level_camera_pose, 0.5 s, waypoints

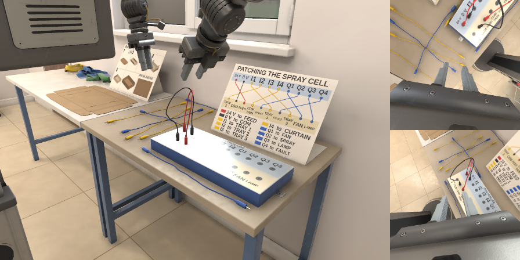R -6 158 738, -31 76 56, 87 -1 49, 35. L -179 193 1030, 17 98 -10, -35 -3 -93, 32. Base. Camera 1208, 1 40 92, 100 -1 0
R499540435469576556587499549035 L455548508517598490465497407032 B500500500

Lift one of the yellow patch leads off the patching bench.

R500540435468576556587500549035 L457549508516598490465496407032 B605496458
